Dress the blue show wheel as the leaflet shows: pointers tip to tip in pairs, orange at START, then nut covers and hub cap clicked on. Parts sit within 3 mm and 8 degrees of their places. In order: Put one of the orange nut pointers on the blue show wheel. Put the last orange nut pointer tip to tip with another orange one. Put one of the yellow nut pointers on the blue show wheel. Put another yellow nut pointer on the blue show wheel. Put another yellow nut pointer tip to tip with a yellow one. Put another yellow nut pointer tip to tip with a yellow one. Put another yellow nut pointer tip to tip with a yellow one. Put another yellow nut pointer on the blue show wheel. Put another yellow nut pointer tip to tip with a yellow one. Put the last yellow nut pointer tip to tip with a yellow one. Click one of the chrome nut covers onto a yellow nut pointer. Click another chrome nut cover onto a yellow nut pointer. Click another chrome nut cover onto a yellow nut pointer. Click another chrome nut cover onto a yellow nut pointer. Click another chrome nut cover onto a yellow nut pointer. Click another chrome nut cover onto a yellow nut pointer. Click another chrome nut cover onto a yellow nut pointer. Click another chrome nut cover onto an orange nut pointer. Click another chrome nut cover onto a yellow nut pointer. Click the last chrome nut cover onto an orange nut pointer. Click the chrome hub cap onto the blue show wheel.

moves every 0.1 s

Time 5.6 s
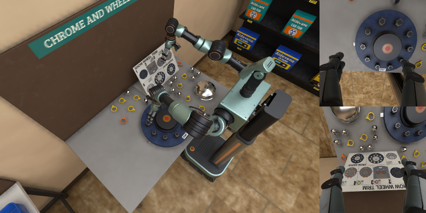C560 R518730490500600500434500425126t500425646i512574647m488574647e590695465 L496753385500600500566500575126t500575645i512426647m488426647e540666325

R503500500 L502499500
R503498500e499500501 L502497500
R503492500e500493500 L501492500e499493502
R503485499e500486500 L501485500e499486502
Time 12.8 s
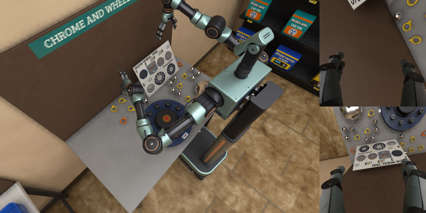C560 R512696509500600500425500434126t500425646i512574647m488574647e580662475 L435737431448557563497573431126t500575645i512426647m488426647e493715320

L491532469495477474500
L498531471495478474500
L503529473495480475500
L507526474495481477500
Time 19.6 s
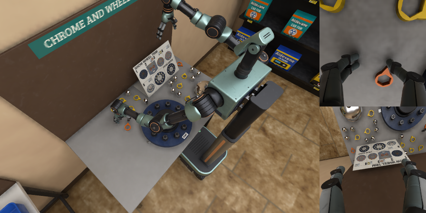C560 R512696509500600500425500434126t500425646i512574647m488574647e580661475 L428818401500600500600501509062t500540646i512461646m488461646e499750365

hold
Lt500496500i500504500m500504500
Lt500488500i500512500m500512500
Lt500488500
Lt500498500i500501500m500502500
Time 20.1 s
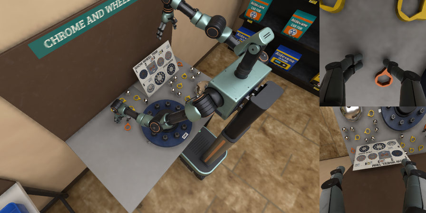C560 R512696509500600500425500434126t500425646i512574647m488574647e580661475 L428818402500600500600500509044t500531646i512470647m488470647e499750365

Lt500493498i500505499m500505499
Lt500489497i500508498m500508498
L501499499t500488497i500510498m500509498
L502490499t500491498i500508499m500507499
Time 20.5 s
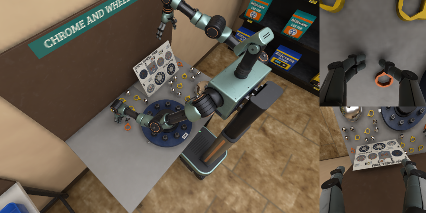C560 R512696509500600500425500434126t500425646i512574647m488574647e580661475 L428818401500600500600500509026t500521643i512477645m488477645e499750365

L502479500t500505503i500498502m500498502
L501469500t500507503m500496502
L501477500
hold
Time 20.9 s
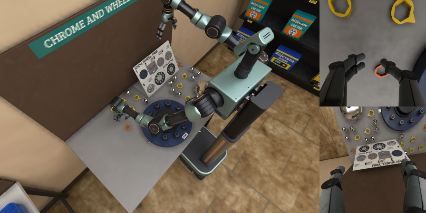C560 R512696509500600500425500434126t500425646i512574647m488574647e580661475 L428809401500600500600500509034t500526646i512475647m488475647e498749362

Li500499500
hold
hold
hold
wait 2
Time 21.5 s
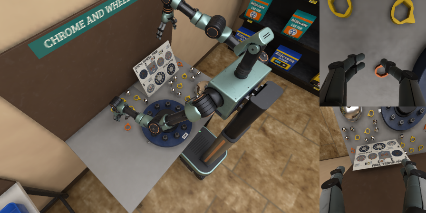C560 R512696509500600500425500434126t500425646i512574647m488574647e580661475 L428809402500600500600500509035t500527646i512474647m488474647e498749362

L503489499500496500500t500502500i500498500m500498500
L504480496500492500500t500509500i500491500m500491500
L510475488500487500500
L518477479500484500500
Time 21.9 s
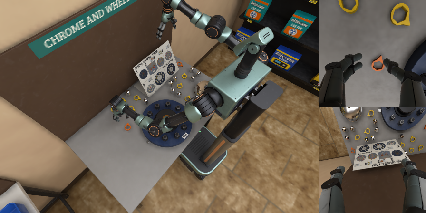C560 R512696509500600500425500434126t500425646i512574647m488574647e580661475 L431801398500600500597501524050t500534646i512467647m488467647e498749357

L522485475500484500500
L521495475500487500500
L515504483501491500500
L508508492501495499500
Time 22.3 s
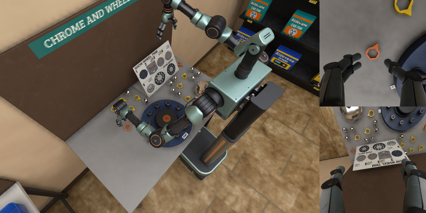C560 R512696509500600500425500434126t500425646i512574647m488574647e580661475 L438801390499600500592501540053t500535646i512465647m488466647e500746340

L504506498500498499500
hold
hold
hold
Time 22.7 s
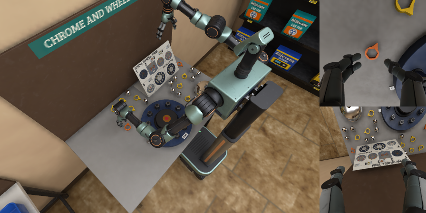C560 R512696509500600500425500434126t500425646i512574647m488574647e580661475 L438802390500600500591500541053t500535646i512465647m488466647e501747340

hold
hold
L501508498500502500500
L501518497500504500500
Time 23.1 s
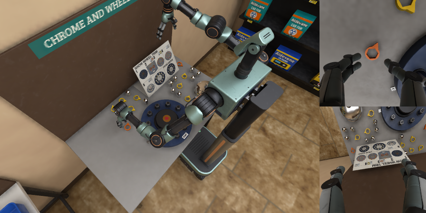C560 R512696509500600500425500434126t500425646i512574647m488574647e580661475 L438805389500600500592500539053t500535646i512465647m488466647e501747340

L501524498500504500500
L501525498500503501500
L501522499
L501517499500501500500
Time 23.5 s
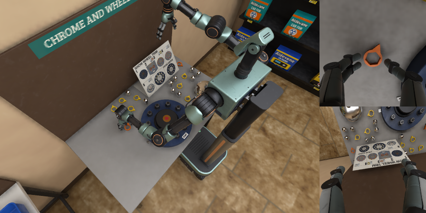C560 R512696509500600500425500434126t500425646i512574647m488574647e580661475 L438815388500600500594500535053t500535646i512465647m488466647e503751343

L502511500
L502507500
L501503499
hold
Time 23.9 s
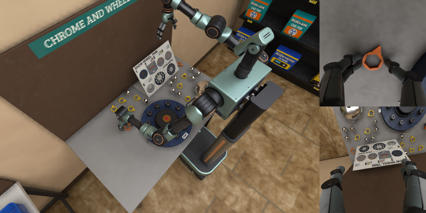C560 R512696509500600500425500434126t500425646i512574647m488574647e580661475 L438818388500600500594500535052t500535646i512466647m488466646e504752344

hold
L502500500t500496500i500504500m500504500
Lt500495500i500505500m500505500
L502500500t500495500
Lt500495500i500505500m500505500
Lt500495500i500505500m500505500
Lt500496499i500502500m500502500
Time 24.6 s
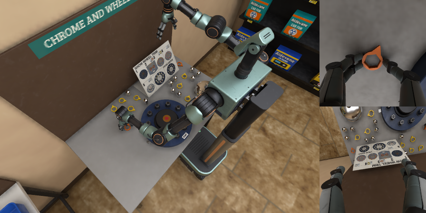C560 R512696509500600500425500434126t500425646i512574647m488574647e580661475 L438818388500600500594500535043t500531646i512470647m488470647e504752344

Lt500492498i500505499m500505499
Lt500488497i500508498m500508498
L502499500t500489497
L502491500t500488497i500509498m500509498
L502480500
L501466499
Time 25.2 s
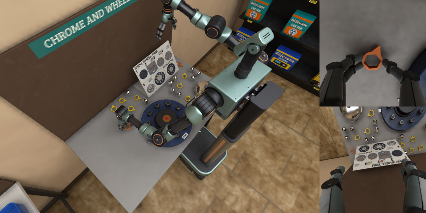C560 R512696509500600500425500434126t500425646i512574647m488574647e580661475 L438814389500600500594500535042t500530645i512471646m488471646e503751343

L502456499
L502457499
L502463500
L501472500
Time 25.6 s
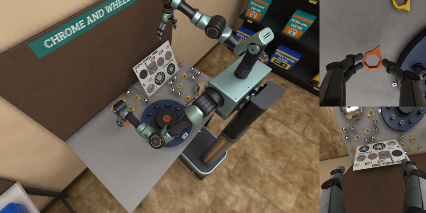C560 R512696509500600500425500434126t500425646i512574647m488574647e580661475 L438798388500600500594500535042t500530645i512471646m488471646e500744338

L501480500
L501489500
hold
hold
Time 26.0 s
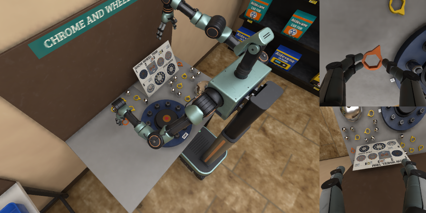C560 R512696509500600500425500434126t500425646i512574647m488574647e580661475 L438793388500600500594500535042t500530645i512471646m488471646e498742337

hold
B497499500
B488496500
B474491500
B461487500
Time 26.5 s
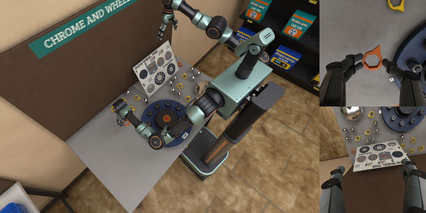C560 R515697507501600499425500434126t500425646i512574647m488574647e585661472 L441794387501600500594499535042t500530645i512471646m488471646e503742334

B452484500
B445482500
B442481500
B442481500
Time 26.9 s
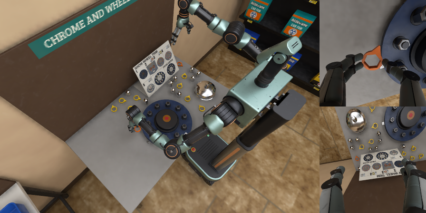C560 R538695494500600500425500434126t500425646i512574647m488574647e606661460 L464792373500600500594500535042t500530645i512471646m488471646e524742322

B447482500
B454484500
B464488501
B476492501
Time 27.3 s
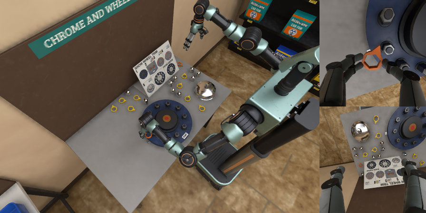C560 R557695483500600500425500434126t500425646i512574647m488574647e624662450 L482792363500600500594500535042t500530645i512471646m488471646e542743312

B489497500
hold
hold
hold
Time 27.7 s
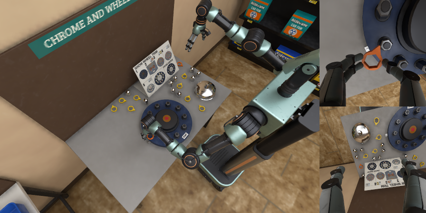C560 R558696482500600500425500434126t500425646i512574647m488574647e626662448 L483793362500600500594500535042t500530645i512471646m488471646e544743311

hold
hold
hold
hold
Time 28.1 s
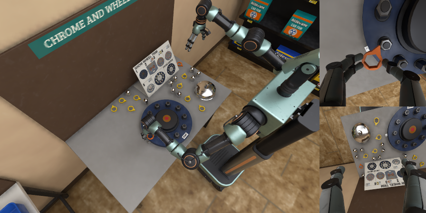C560 R558695482500600500425500434126t500425646i512574647m488574647e626661448 L484792361500600500594500535042t500530645i512471646m488471646e544742310

hold
hold
L511495501500504500500
L523491502500509500500
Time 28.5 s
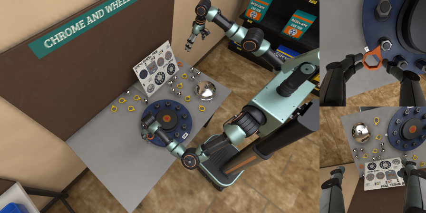C560 R558696482501600500425500434126t500425646i512574647m488574647e626661448 L485793362500600500594500533042t500530645i512471646m488471646e545742309

L536491503500515500500
L547494506500520500500
L553497507500523500500
L555498508500523500500
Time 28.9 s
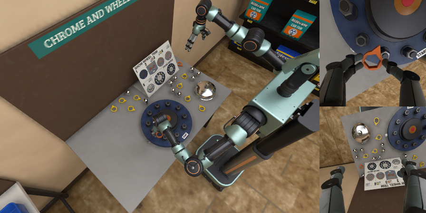C560 R558696482500600500425500434126t500425646i512574647m488574647e626661448 L503790364499600499600501506042t500530645i512471646m488471646e548738298

L555499507500523499500
L554501507501523499500
L547502506501520499500
L540504505500517499500
